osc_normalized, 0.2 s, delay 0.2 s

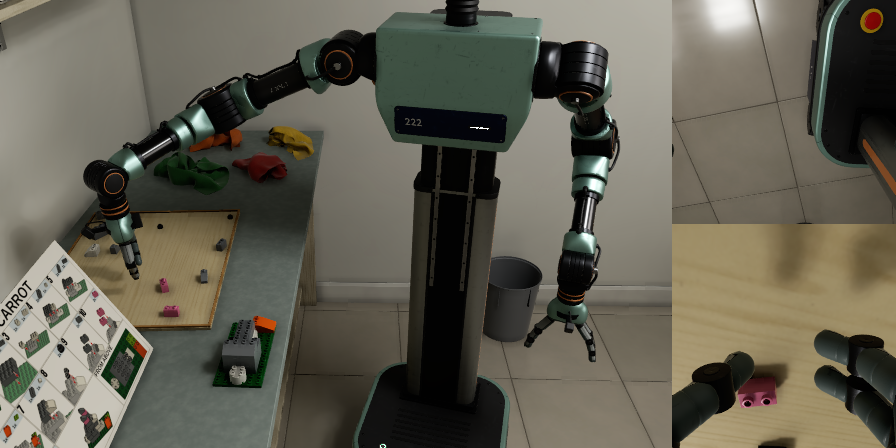R 338 -677 870, -9 5 -100, -80 -60 4, 34, tips 0 -26 145, 12 25 147, -12 26 147. L 66 299 639, 0 0 -100, 0 -100 0, 126, tips 0 75 145, 12 -74 147, -12 -74 147. Base. Camera 1403 164 1681, -83 -27 -49, -30 95 -2

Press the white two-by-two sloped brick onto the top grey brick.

[-0.019, -0.041, 0.001, 0.018, 0.004, 0.015, 0.45, 0.000, 0.000, 0.000, 0.000, 0.000, 0.000, 0.000, 0.000, 0.000, 0.000, 0.000, 0.000, 0.000, 0.000, 0.000, -1.00, 0.000, 0.000, 0.000, 0.000, 0.000, 0.000, 0.000, 0.000, 0.000, 0.000, 0.000, 0.000]
